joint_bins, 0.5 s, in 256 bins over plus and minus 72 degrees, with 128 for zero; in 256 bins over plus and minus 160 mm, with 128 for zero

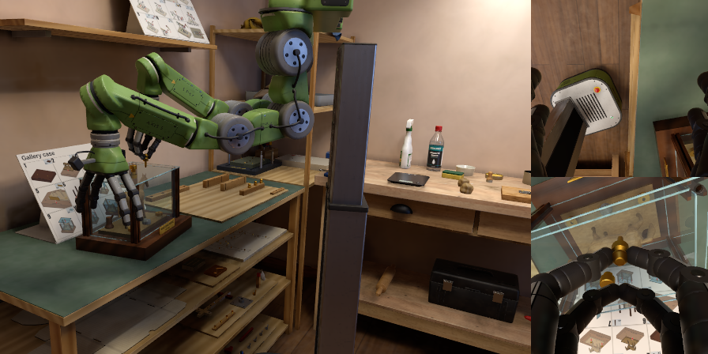R joints -40 15 54 54 95 162 76, 505 92 1113, 18 -10 -98, 43 90 -1, 7, tips 18 -11 147, 18 13 146, -18 4 146, -18 -6 146. L joints 35 -9 75 46 119 148 -119, 440 451 1045, 0 0 -100, 92 -39 0, 126, tips 18 74 147, 18 -74 147, -18 -74 147, -18 74 147. Torso joints 828. Base. Camera 0 1332 1356, 10 -97 -23, -99 -11 4

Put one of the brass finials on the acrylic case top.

118 159 88 130 145 108 155 0 128 128 128 128 128 128 128 128 128 128 128 128 128 128 128 128 128 128 128 255 128 128 128 128 128 128 128 128 128 128 128 128 128 128 128 128
